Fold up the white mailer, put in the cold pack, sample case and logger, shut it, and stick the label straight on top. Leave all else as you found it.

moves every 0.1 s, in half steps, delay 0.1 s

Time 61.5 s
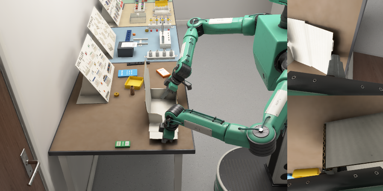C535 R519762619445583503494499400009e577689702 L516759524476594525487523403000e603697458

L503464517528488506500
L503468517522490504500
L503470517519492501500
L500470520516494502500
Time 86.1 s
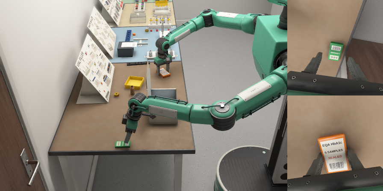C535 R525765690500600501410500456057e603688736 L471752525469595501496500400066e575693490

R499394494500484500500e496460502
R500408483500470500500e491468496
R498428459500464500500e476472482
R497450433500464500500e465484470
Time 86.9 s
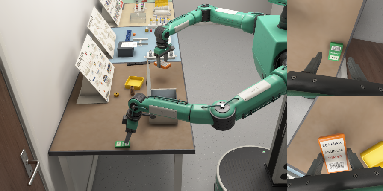C535 R523740670500600500437500422057e593678727 L471752525469595501496500400066e575694490

R497500409499464502500
R498502407500464500500
R498502407500464500500
R497502409500464500500
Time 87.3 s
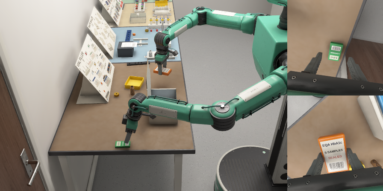C535 R522740652500600500458500409057e586678719 L471752525469595501496500400066e575694490

R496500410500464500500e461504435
R497500409499464502500e460500429
R498502407499472502500e463502426
R498502404500480500500e465506420
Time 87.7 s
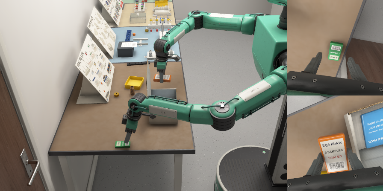C535 R521741632500600500484500401057e577678705 L471752525469595501496500400066e575693490

R497500399500488500500e468508415
R498500397e470508409
R498502397e476508408
R498502404e478502407
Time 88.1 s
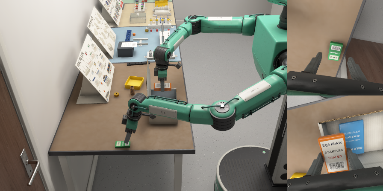C535 R520741610500600500494500400057e571679687 L471752525469595501496500400066e575693490

R500500443e488500442
R500496483e499506482
Re501504498
R504498505
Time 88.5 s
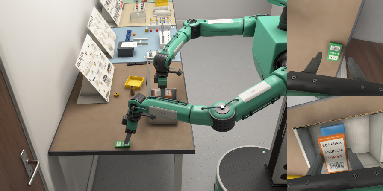C535 R519742596500600500494500400057e568679675 L471752525469595501496500400066e575693490

hold
hold
hold
R502498504
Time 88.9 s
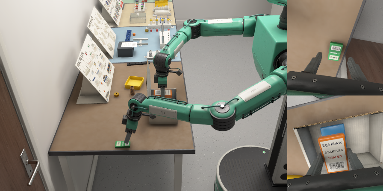C535 R519742596500600500494500400057e568679675 L471752525469595501496500400066e575693490

R504498505
hold
hold
hold
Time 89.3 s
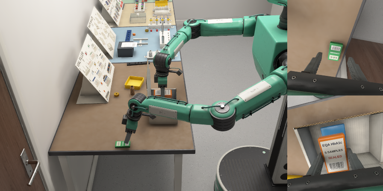C535 R519742597500600500494500400057e568679676 L471752525469595501496500400066e575693490

R499530504
R495562506
R494574505
R496564502
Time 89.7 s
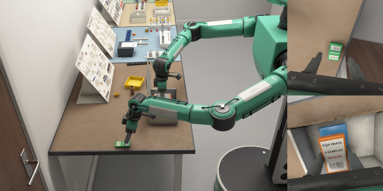C535 R518751597500600500494500400057e568683675 L471752525469595501496500400066e575693490

R499546502
R498526503500500503511
R498510503
hold
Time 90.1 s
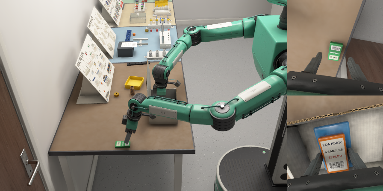C535 R517760597499600500493500400068e569690673 L471752525469595501496500400066e575693489

hold
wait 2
R508456503e496474502 L486526502
R514416505e495452511 L470554503
R515400516 L475560504
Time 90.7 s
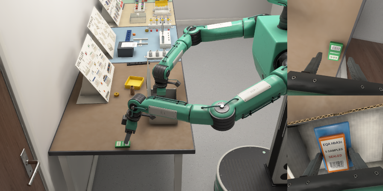C535 R518754598499600500493500400068e568684675 L468756525469595501496500400066e573696495

R519410529499500502500 L483546503500500500468
R522424551499500504500 L494522501
R525440570501500508500
R527448582502500511500e525470585 L505498504
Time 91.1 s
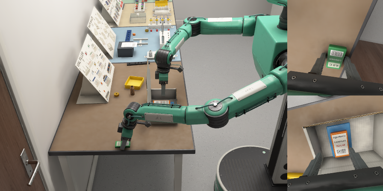C535 R522736606496600500493500400068e571676688 L465764525469595501497500400039e571698500

R526454586500500510500e530468584
R524458586500500510500 L503498502500500500493
R523462581500500510500 L502498501500500500504
R516474549501500506500
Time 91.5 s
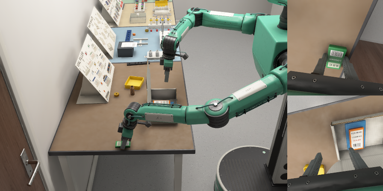C535 R526728622488599500494500400068e576671703 L465764525469595501496500400039e571698500

R508490516
hold
L504498498
hold
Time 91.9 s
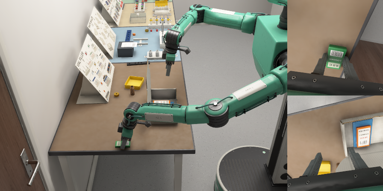C535 R528725628486599501494500400068e580670709 L465764525469595501496500400039e571698500

hold
hold
hold
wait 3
L503452502
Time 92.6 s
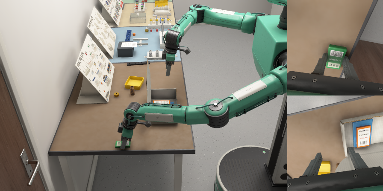C535 R528725628486599501494500400068e580670709 L465764525469595501496500400039e571699500

L505406504
L514388501
L532398501500502500500e507458463
L560428499e525472439
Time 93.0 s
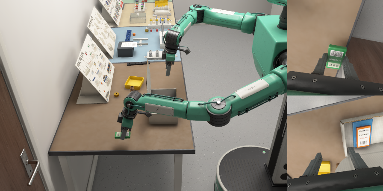C535 R528725628486599501494500400068e580670709 L468744526469595501496500400039e573690492

L587456499e543488420
L603482498500502500500e548502421
L608494502e549504429
R502498501 L607498509
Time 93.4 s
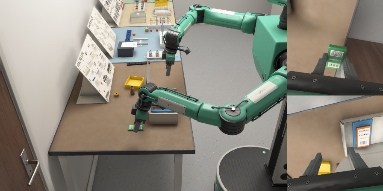C535 R528725628486599501494500400068e580670709 L486738525469595501495499400039e581688478

L607498516
L606502525
L598502535500502500500
L581502559e508504493
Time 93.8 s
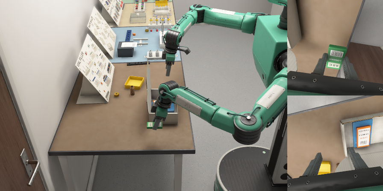C535 R528725628486599501494500400068e579670709 L511739531468595501494500400039e594690464

L560502584e480504520
L533504601e456508547
L512506605501502498500
L503504611
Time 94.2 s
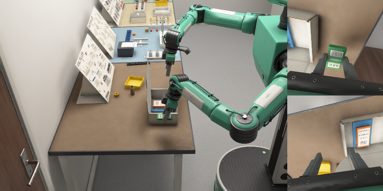C535 R528725628486599501494500400068e579670709 L519740550469595502493500400039e587691471

L501502610
L503504608
L503504598e455504579
L502502561e472500552
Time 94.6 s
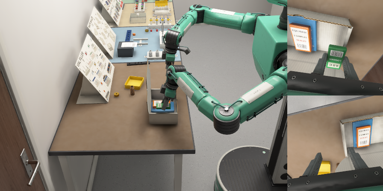C535 R528725628486599501494500400068e579670709 L519741573469595502493500400039e576693488

hold
hold
L502496497
hold
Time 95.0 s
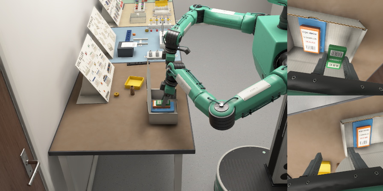C535 R528725628486599501494500400068e579670709 L518741576469595502493500400039e574693490

hold
hold
L500498500
hold
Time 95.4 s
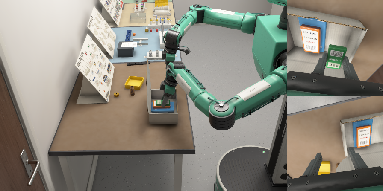C535 R528725628486599501494500400068e580670709 L518741576469595502493500400039e574693490

hold
hold
L503530500
L500566500
L498588499
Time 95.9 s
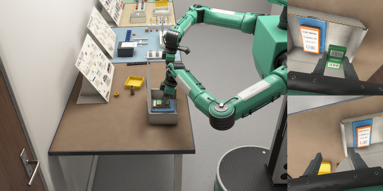C535 R528725628486599501494500400068e579670709 L518743576469595502493500400039e575695490

L498590499
L499566502
L497532500500500500511e499508509
L500512500e497500508
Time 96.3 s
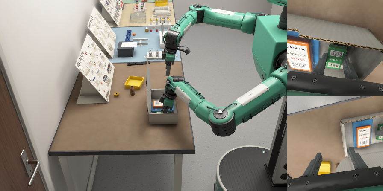C535 R528725628486599501494500400068e579670709 L517762576469595502493500400040e576703492

hold
hold
hold
hold
hold
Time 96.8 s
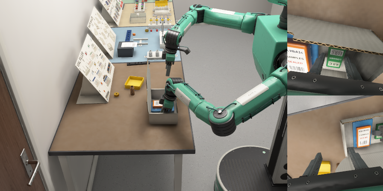C535 R528725628486599501494500400068e579670709 L517763576469595502493500400050e576704492

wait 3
L498454499
L494412501
L496404499500508500500
L498418496502516501490e494462491
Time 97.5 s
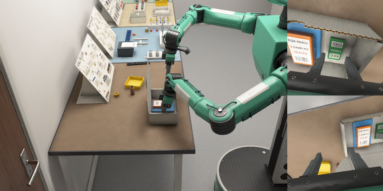C535 R528725628486599501494500400068e579670709 L516751576469595502492500400050e575698491

L497434490502524501500e500466483
R501492496 L499444484502532501500e506470475
R499462474500500497500 L501450481503536502500
R500430453501500496460 L503452475503536502500
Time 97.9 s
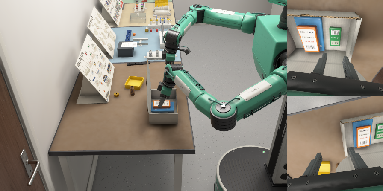C535 R528723627486599501493500400068e578668707 L515738574470595510472501404040e577691485

R498416442501500496460 L505458469503536502500
R496416440499500494460e478456439 L508460466503536502500
R494416441499500494461 L507462463502536501500
R486418441499500494500 L507462463502536501500
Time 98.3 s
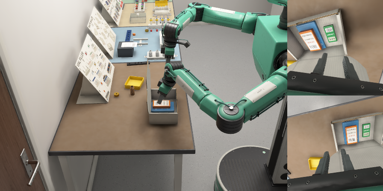C535 R526706615491600501494500400011e574659694 L516729567472594520447503415040e582687477

R469430440499500494500 L506464465503536502500
R451442442499500494500 L509466464503536502500
R437454444499500494500 L507464463502534501500
R431466449499500494500 L507464463502534501500
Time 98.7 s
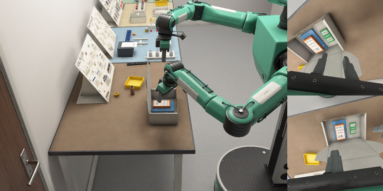C535 R519693603495600500494500400000e571654680 L517722560477593528428503430040e586686471

R422480458 L505464466503534502500
R422492465500500497500 L504466468502534501500
R450500481 L493468472502534501500
R481500496 L479470475503536502500e494488505
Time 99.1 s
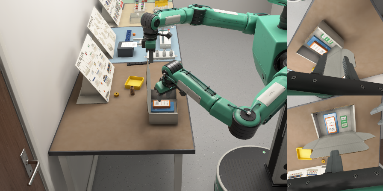C535 R501688592501600500494500400000e569652652 L517714551485592535411504454040e589683467

L468476486503536502500
L460484501500536503500
L454492506500536503500
R503500502 L451498506502536501500
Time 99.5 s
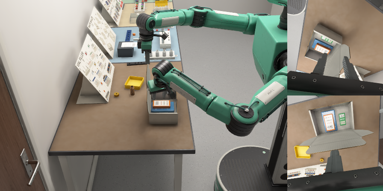C535 R500688592500600500494500400000e569652652 L511710548493591540403503476040e586682470

L454500509503534502500
L456498510502534504500
R505498504 L472498507500522503500
hold
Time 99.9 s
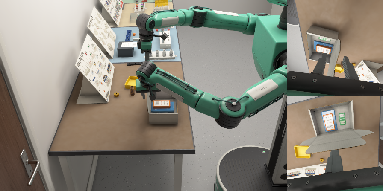C535 R500689592500600500494500400000e569652652 L500710549503591542400502503040e578681482

hold
hold
hold
hold
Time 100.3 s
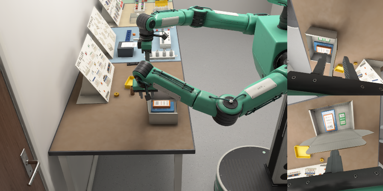C535 R500688592500600500494500400000e569652652 L498710549504591542400502506040e577681483

R504500505 L502498504500502500500
R504500505 L502498507
R504498505
hold
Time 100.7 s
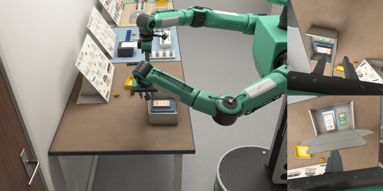C535 R500689592500600500494500400000e569652652 L498710549505591542400502507040e576681484

hold
R496522502e499508487
R490544500
R499538502
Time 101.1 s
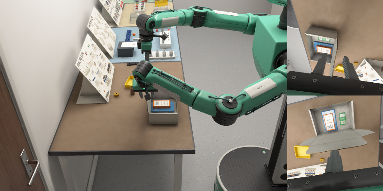C535 R499691592500600500494500400000e569652652 L498710550504591542400502507040e576681484

R512520501
R520510503
R526512502
R529516501
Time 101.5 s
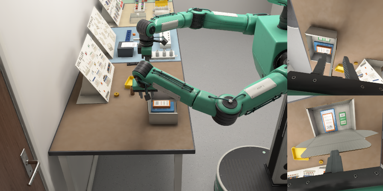C535 R501696592499600500494500400000e568655656 L498710550504591542400502507040e576681484

R532520501
R536528502 L499500502
R539538501
R537552500
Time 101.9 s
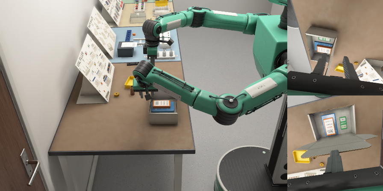C535 R507696592499600500494500400000e568656661 L499710550504591542400501507040e576681484

R530564500e498528523
R519568501
R516552502
R513546502
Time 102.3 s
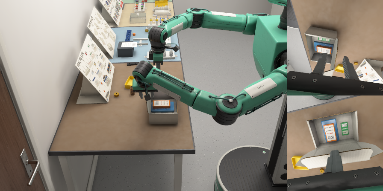C535 R514707591500600500494500400000e568661667 L498711550505591542400502507040e576681484

R506548502
R495552504
R488548503
R495506504
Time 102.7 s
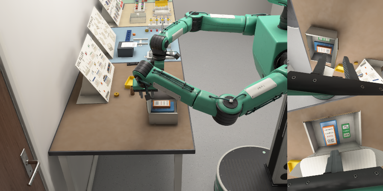C535 R514718591500600500494500400000e567667667 L498710549504591542400501507040e576681484

R513460502e501478498
R539432504e503464512
R557426510500498500500e507464528
R546442526496486502500
